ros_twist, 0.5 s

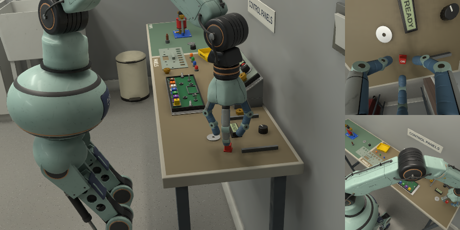R 404 -465 47, 0 -1 -100, 71 -71 0, 47, tips 0 -32 146, 27 16 146, -28 16 146. Base. Camera 231 -1361 542, 4 90 -43, 99 -8 -7

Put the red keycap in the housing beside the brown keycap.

twist: {linear: {x: 0.005, y: 0.000, z: -0.049}, angular: {x: 0.00, y: 0.00, z: 0.40}}
gripper: {position: 0.022}
thumb: {thumb_x: 0.000, thumb_y: 0.020, thumb_z: 0.000}
index: {index_x: -0.020, index_y: -0.011, index_z: 0.001}
middle: {middle_x: 0.019, middle_y: -0.010, middle_z: 0.001}
cmd_vel: {linear: {x: 0.000, y: 0.000}, angular: {z: 0.000}}
